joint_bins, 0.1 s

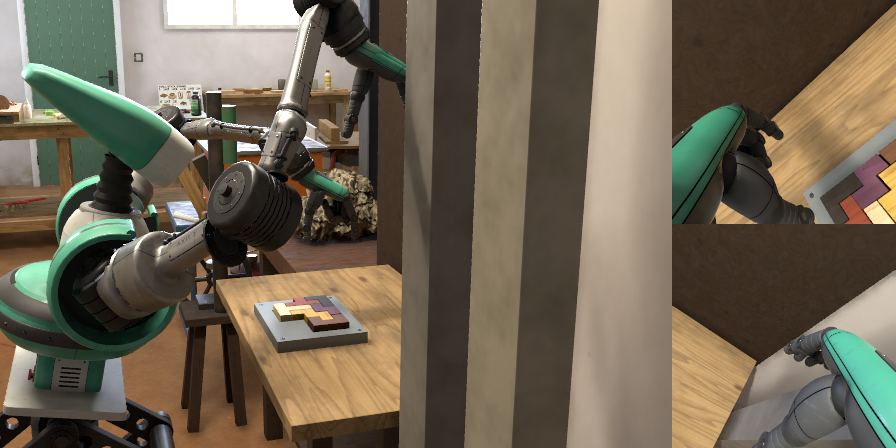R joints 139 43 -65 78 -95 115 -146, 479 -244 434, 0 0 -100, 100 0 0, 96, tips 15 -12 123, 21 106 124, 4 106 125, -13 107 122, -28 104 102. L joints 150 50 -115 117 92 -68 58, 504 124 177, 0 0 -100, -99 15 0, 55, tips 15 1 124, 15 -94 126, 6 -43 74, -10 -40 66, -21 -39 59. Torso joints 179. Base. Camera 52 -1394 584, 28 93 -24, 96 -29 0

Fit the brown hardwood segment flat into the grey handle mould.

done
